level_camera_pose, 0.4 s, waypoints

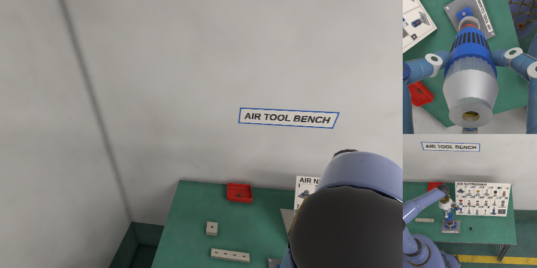R 328 511 304, 0 100 0, -90 0 -44, 51, tips 0 -33 146, 30 17 146, -29 17 146. Base. Camera 788, 0 51 86, 100 0 0
R582628326500600500410500456051t500500500i500500500m500500500 B500500500

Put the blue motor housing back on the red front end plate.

R582640327500600500411500455037t500523490i470482485m530484485
